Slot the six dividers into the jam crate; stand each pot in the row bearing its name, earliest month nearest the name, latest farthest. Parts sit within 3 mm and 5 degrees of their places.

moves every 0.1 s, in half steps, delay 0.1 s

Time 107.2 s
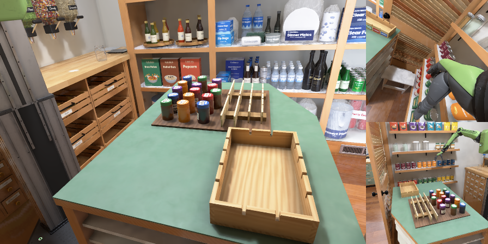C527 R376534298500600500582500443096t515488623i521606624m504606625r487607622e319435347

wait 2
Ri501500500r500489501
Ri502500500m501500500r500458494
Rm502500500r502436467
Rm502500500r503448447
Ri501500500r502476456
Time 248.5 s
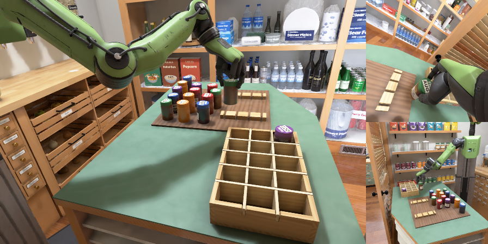C527 R535557419501600500580500440023t517520625i515573625m506545563r490544556e459530388

R499498488498506500500
hold
hold
hold
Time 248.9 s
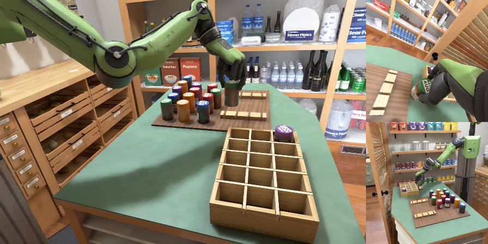C527 R535557416500600499578499437023t516520624i515573625m506545563r490544556e460529387

B500500495
B500500482
R500498500 B500500464
B500500448
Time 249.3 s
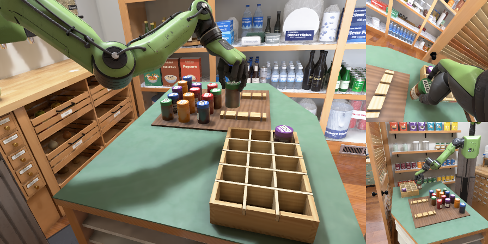C527 R535557411500600499576499435023t516520624i516573625m506545563r490544556e459529385

R500498496 B500500437
B500500433
B500500435
B500500444
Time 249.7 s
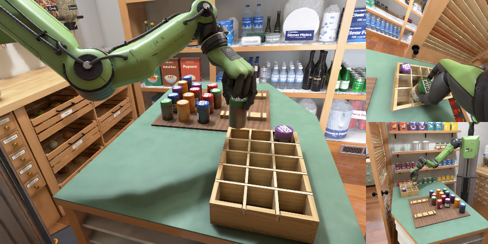C527 R531557378500600499563499422023t516520624i515573625m506545563r490544556e453529367

B500500458
B500500476
R500498504
hold
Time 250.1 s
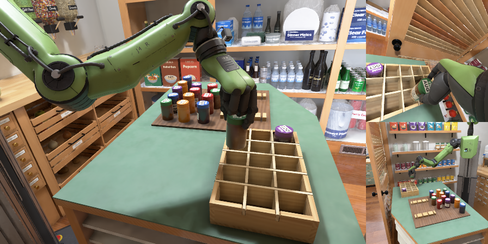C527 R527557359500600499554499416023t515520624i515573625m506545563r490544556e446529355

hold
hold
hold
R500516500500498500500
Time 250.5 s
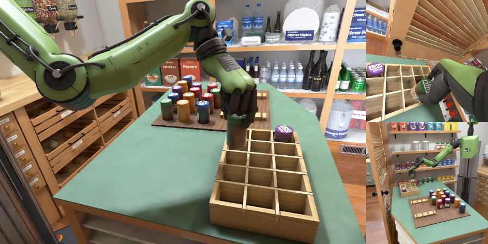C527 R527557360500600499555499416023t515520624i515573625m506545563r490544556e446529355

R500538502500496500500
R498564502502492498500t502517496
R500576500502490498500
R500578500502486498500
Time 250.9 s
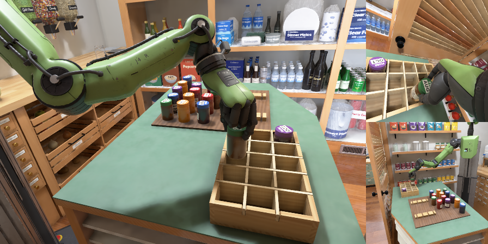C527 R527566360501600500558499419023t516520624i516573625m506545563r490544556e444531355

R500566500500486500500
R498548502500488500500
R500528502500492500500
R500512502500496498500
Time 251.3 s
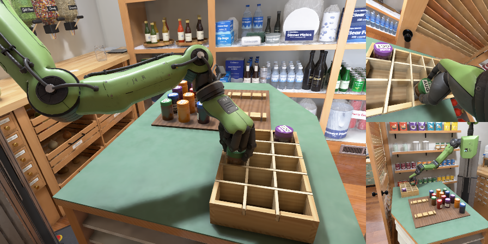C527 R527579360501600500565500424023t516520624i515573625m506545563r490544556e439535355

hold
hold
hold
Rt501509499i501491499
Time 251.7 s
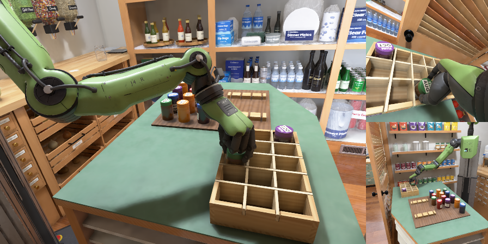C527 R527580360502600501566499425023t516520624i515573625m506545563r490544556e439535355

Rt500501500i500501500
Rt500499500i500502500
Rt500497500i500503500
Rt500496500i500503500
R500498500t500494500i500506500m500499503r500499502
R500486500500504500500t500494500i500506500m500500506r500499505
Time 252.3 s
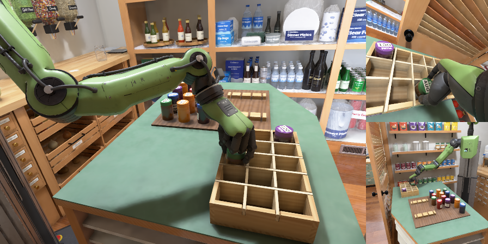C527 R527580360501600501566499425028t516517624i515576626m506545563r490544556e439535355

R500470502500508500500t499497500m500500506r500499505
R499450506500510500500i500501500m500500506r500499505
R495440513m500499505r500499505
R485446538500494500500m500499504r500498504
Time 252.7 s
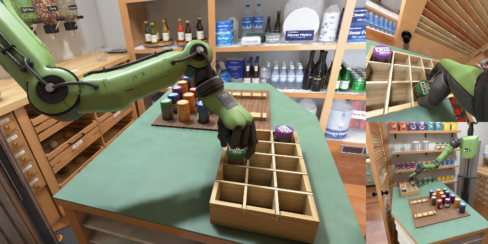C527 R527574361501600501562500422035t515512624i515581626m506544570r490542561e440534355

R476464561500480502500m500500503r500499503
R469480575500468502500
R469490577500462500500
R469500579500460500500
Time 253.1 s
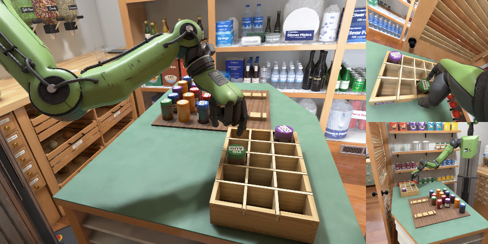C527 R523566371501600500571499430035t515512624i515581626m506544574r490541565e439536357

R471504577500460502500
R471506577500460502500
R471506577500460500500
R471508579500460500500
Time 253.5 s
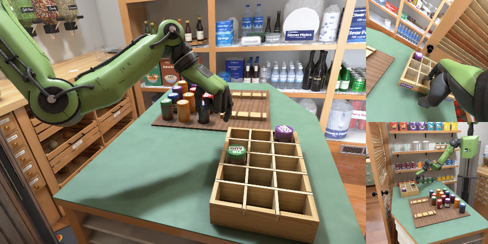C527 R516566387500600500588500453035t515512624i515581626m506544574r490541566e434541361

R471508579500460500500
R470508581500460500500
R468508581500460500500
R468508583500460500500
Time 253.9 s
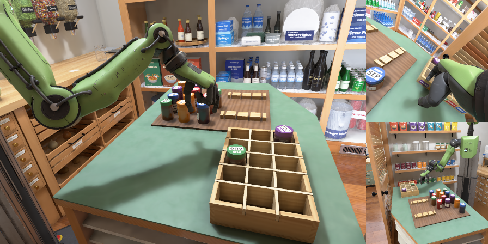C527 R510567403501600500598500480035t515512624i515581626m506544574r490541566e429546368

R468508585500460500500
R466508588500460502500
R466508590500460502500
R464508588500462500500
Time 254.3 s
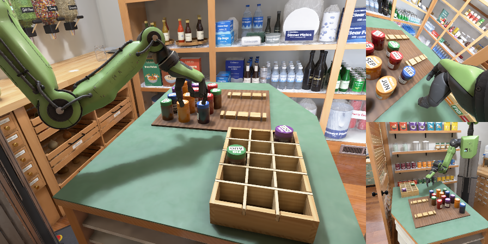C527 R504569420500600500600500509035t515512624i515581626m506544574r490541566e423551379

R466508584500464500500
R472508567500472500500
R480506548500480500500
R490502525
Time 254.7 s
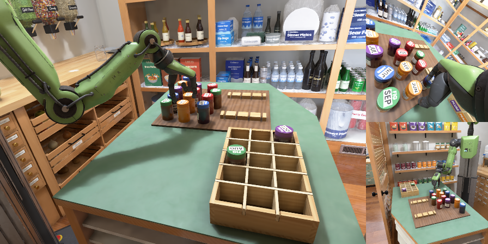C527 R497570436500600499594500534035t515512624i515581626m506544574r490541566e419553391

R497500510
hold
R498500502500500500500
hold
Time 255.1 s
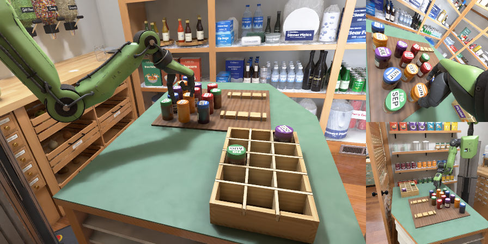C527 R496571439500600500592500538035t515512624i515581626m506544574r490541566e418553394

R498502500
R498518500500500500500
R498536502
R496542502500498500500
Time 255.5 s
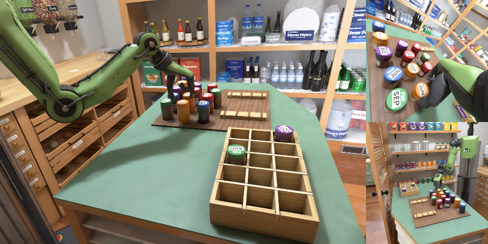C527 R496573439500600500592500539035t515512624i515581626m506544574r490541566e417553394

R498536502
R500520500
R500508500
hold
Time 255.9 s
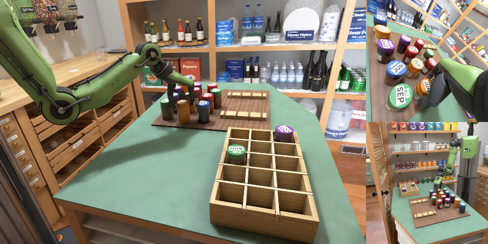C527 R496579440500600500592500539035t515512624i515581626m506544574r490541566e415554393

hold
Rt500504500i500496500
Rt500505500i500495500
hold
Rt500504500i500495500
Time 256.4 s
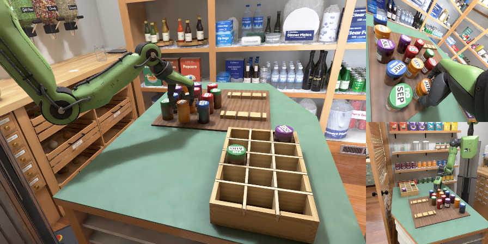C527 R496579440500600500592500539030t515516624i515577626m506544574r490541566e414554393

Rt500504500i500495500
Rt500504500i500494500
Rt500504500i500500499
Rt500504499i500495499
Rt500510498i501488498m500500497r500500498
Rt501516496i502481496r500500497
R500498500m500500497
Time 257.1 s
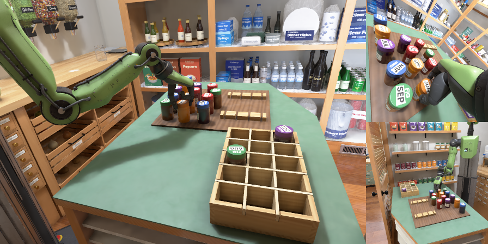C527 R496579440500600500592500539024t515520624i515574625m506544573r490541565e414554393

R500490500t501517497i502482496m500500497r500500497
R500476500m500500497r500500497
R500454498500502500500m500500497
R502434496500504500500t501518496m500500497r500501497
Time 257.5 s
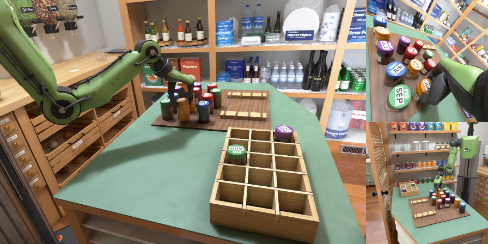C527 R496577440500600500592500539023t515520624i515572625m506544569r490541561e415554393

R509416485500510500500
R516408474500514500500m500500497r500501497
R524428460500522500500
R529456447500528500500m500500497r500501498
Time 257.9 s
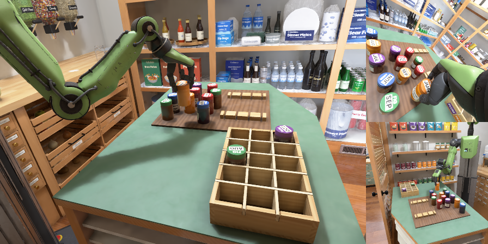C527 R498560436500600500595500532023t515520624i515573625m507544566r490542558e422551393

R536480432500534500500
R541492424500536500500
R545500419498538500500m500501499r500501499
R544500417498540500500
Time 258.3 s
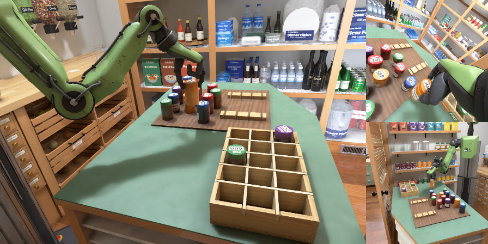C527 R506556422500600500600500508023t515520624i515573625m507544563r490543556e430548385

R544498417500540500500
R544498417500540500500
R544498417500540500500
R544498417500540500500
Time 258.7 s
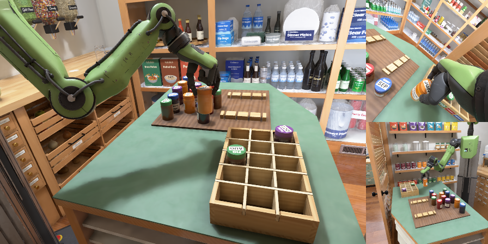C527 R515557405499600500598501479023t515520624i515573625m507545563r490543555e436543374

R544500415500538498500
R546500413498538498500
R546498413498538500500
R544496415500536500500
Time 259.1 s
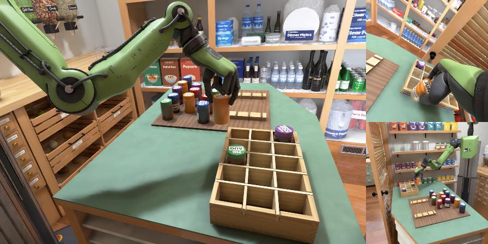C527 R524557388500600500588500452023t515520624i515573625m507545563r490543555e441537366

R536498430500528500500
R523498450500520498500
R511496473500510498500
hold
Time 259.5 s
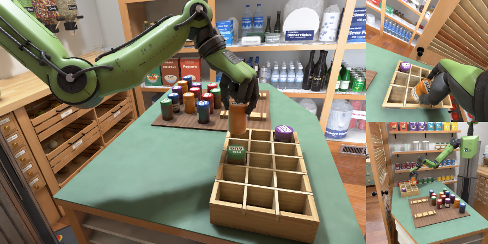C527 R531557375500600500577500437023t515520624i515573625m507545563r490543555e446532363

hold
hold
hold
hold
R498516500500496500500
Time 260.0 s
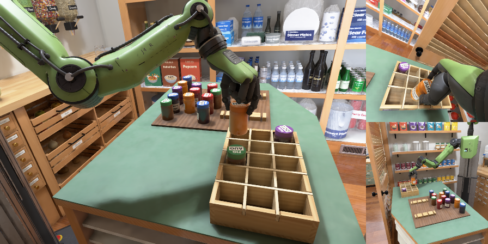C527 R531557374500600500577500436023t515520624i515573625m507545563r490543555e447531362

R498538502498492500500
R498564502498488500500
R498574502498484498500
R498576502500484498500
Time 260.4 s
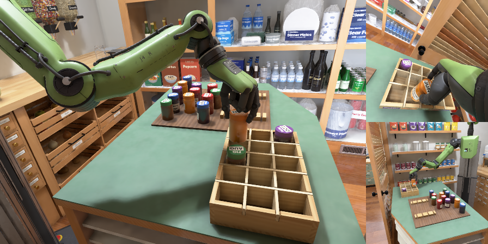C527 R531564374500600499580499440023t515520624i515573625m507545563r490543555e444534362

R500564502500488498500
R500544502500492500500
R498528502500494500500
R498512502
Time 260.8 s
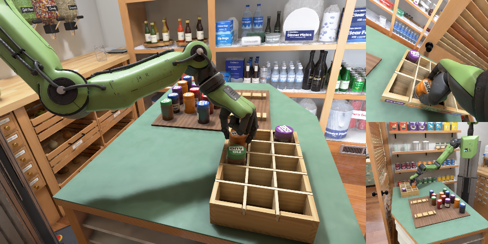C527 R531578374500600499585499448023t515520624i515573625m507545563r490543555e440537362

hold
hold
R500500500
Rt502513497i502486497
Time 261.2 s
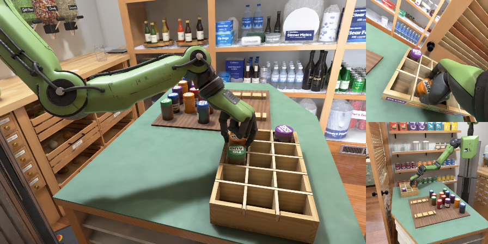C527 R531579375501600499586499449023t515521624i515573625m507545563r490543555e439537362

Rt501504499i501495499
Rt500499500i500501500
Rt500498500i500502500
Rt500497500i500503500
Rt500496500i500504500
R500496500t500494500i500506500m500499505r500498504
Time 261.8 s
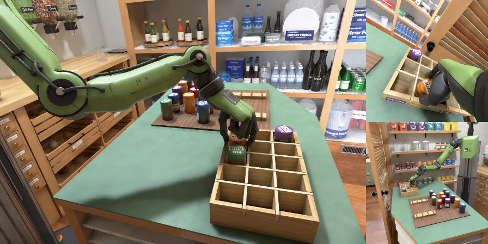C527 R531580375501600499586499449028t515518624i515576625m507545563r490543555e439537362

R500484500500502500500m500498507r500497506
R500470502500506500500t500497500m500499509r500498507
R499452506500506500500r500499506
R495444515500504500500m500501504r500500505
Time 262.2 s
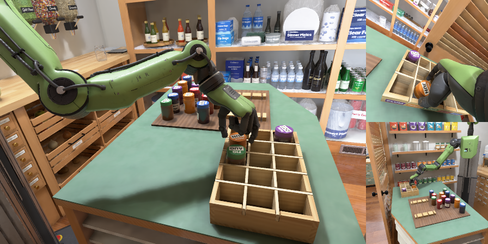C527 R531575375501600499585499447035t515512624i515581625m507543571r490541562e440537362

R488450541500492500500m500500502
R479466570502480500500
R471482593504468500500t500501500m500500501
R468496604504464500500
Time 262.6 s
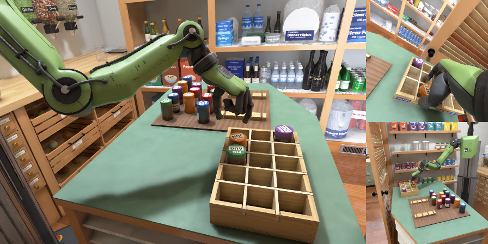C527 R528566385502600500589499454035t515512624i515581625m507543574r490541566e441537364

R466506608504460500500
R466512610506460499500
R466514610506462499500
R466514612506462501500
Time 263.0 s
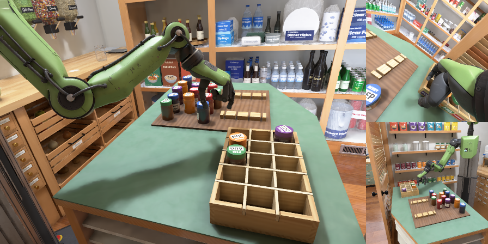C527 R521567407502600503598499481035t515513624i515581625m506544574r490541566e436543373

R468514609504462502500
R470512603504464502500
R476510583504472500500
R483508558502482500500
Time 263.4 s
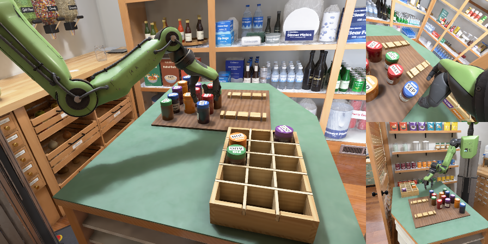C527 R515570428500600506600500507035t515513624i515581625m506544574r490541566e432547386

R491506529502490500500
hold
R498500502
hold
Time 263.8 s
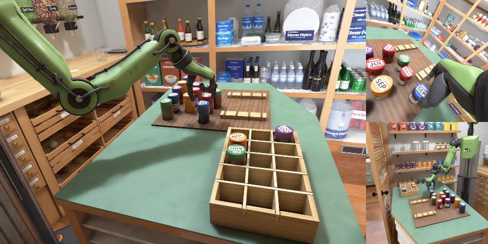C527 R514571434499600507599500513035t515513624i515581625m506544574r490541566e430548391

hold
hold
R500520500
R500538498
R498544498500498502500
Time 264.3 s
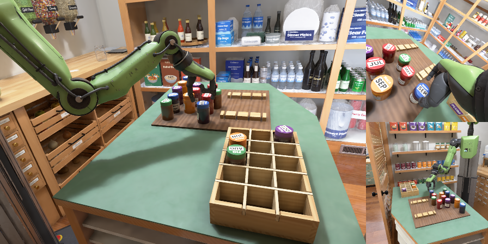C527 R514573434499600507599500513035t515513624i515581625m506544574r490541566e430548391

R500534500
R500520500500498500500
hold
hold
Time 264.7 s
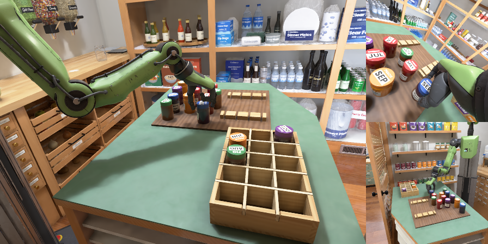C527 R513579434499600507599500514035t515513624i515581625m506544574r490541566e428549391

hold
R500500500t500505500i500495500
hold
Ri500495500
Rt500504500i500495500
Ri500495500
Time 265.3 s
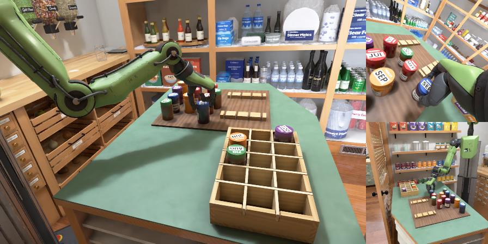C527 R513579434499600507599500514028t515517624i515576625m506544574r490541566e428549391

Rt500503500i499500500
Rt501500500i500498500
Rt501507499i501492499m500500499r500500499
Rt501513498i502485497m500500497r500500497
Rt501517497i502482496
R500494500m500500497r500500497
R500486500t501518496i502482496m500500497r500500497
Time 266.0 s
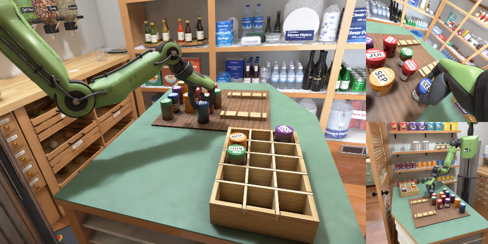C527 R513579434499600507599500514023t515520624i515573625m507544571r490541563e428549391

R502468496500504500500m500500497
R503452490500506500500m500500497r500500497
R508438475500512500500m500500497r500501497
R514432454500520500500
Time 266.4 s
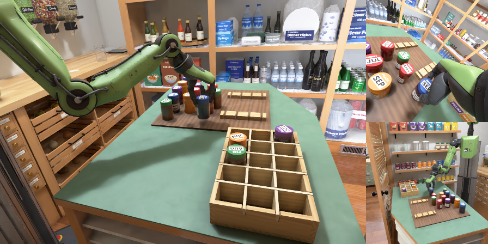C527 R514573432499600507599500511023t515521624i515573625m507544568r490541560e429548390

R520438436500528500500m500500497r500501497
R523450424500534500500
R524460415500538500500
R526470413500538500500m500501498r500501499
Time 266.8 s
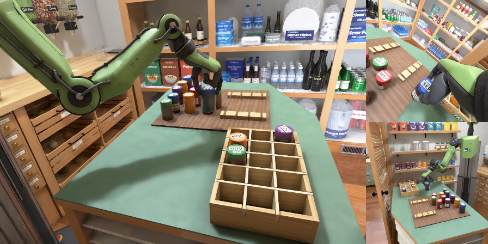C527 R518561419501600507600500490023t515521624i515573625m507544565r490542557e435545383

R526478413500538500500
R524486413500538500500
R524490413500538500500
R526492413500538500500
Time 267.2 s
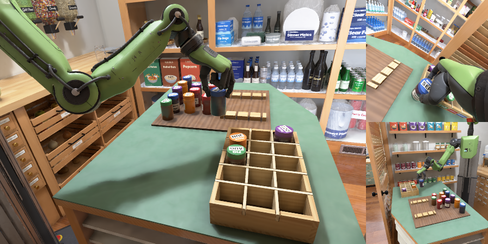C527 R523557401503600507593500463023t515521624i515573625m507545563r490543556e440540373

R526494413500538500500
R524496413500538500500
R524496413500538500500
R524498411500538500500
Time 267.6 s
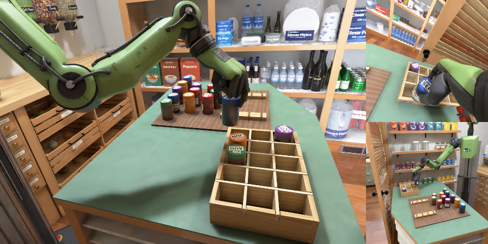C527 R529557383504600506579500439023t515521624i515573625m507545563r490543556e444535365

R525498407498538500500
R527498403498538500500
R529498401500538500500
R528498397500536498500
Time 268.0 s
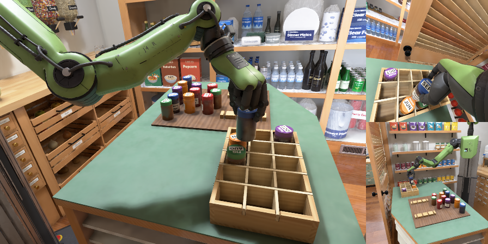C527 R535557364505600504559500419023t515521624i515573625m507545563r490543556e448529359

R530498395498532498500
R530498393498526500500
R530496395498518500500
R529498399498510498500
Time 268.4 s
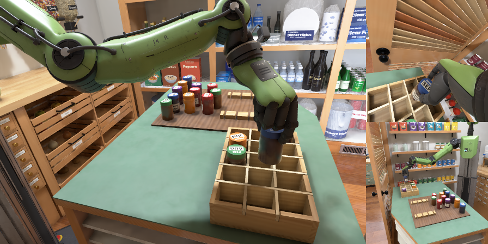C527 R541557342506600503540500409023t515521624i515573625m507545563r490543556e454520356

R524498415500504498500
R516498440
R507496467
R501496488
